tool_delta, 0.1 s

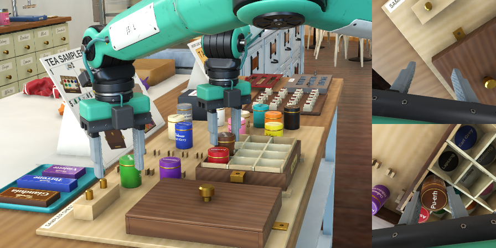R 73 355 1201, 0 100 1, 89 0 45, 43. L -126 321 932, 0 100 1, 89 -1 46, 63. Base. Camera 451, -1 26 97, 100 3 0

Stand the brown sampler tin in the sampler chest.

R500500516500500500492 L500500500 B500500500
